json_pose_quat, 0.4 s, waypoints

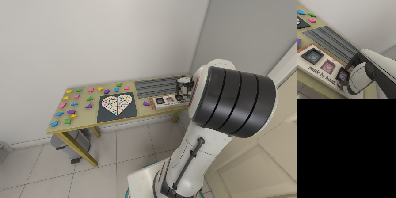R 505 -301 49, 1 0 -100, 99 -13 1, 29, tips 21 31 176, 21 101 178, 9 62 96, -14 58 86, -31 57 78. Base. Camera 18 127 603, 68 -25 -69, -34 -94 0
{"arm": {"position": [0.505, -0.301, 0.049], "rotation": [0.002, 0.752, 0.659, 0.003], "gripper": 0.029, "thumb": [0.021, 0.031, 0.176], "index": [0.021, 0.101, 0.178], "middle": [0.009, 0.062, 0.096], "ring": [-0.014, 0.058, 0.086], "little": [-0.031, 0.057, 0.078]}, "base": [0.000, 0.000, 0.000]}

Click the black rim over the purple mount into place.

{"arm": {"position": [0.508, -0.305, 0.059], "rotation": [0.001, 0.755, 0.656, 0.002], "gripper": 0.023, "thumb": [0.021, 0.034, 0.176], "index": [0.021, 0.098, 0.178], "ring": [-0.014, 0.059, 0.085], "little": [-0.030, 0.057, 0.077]}}
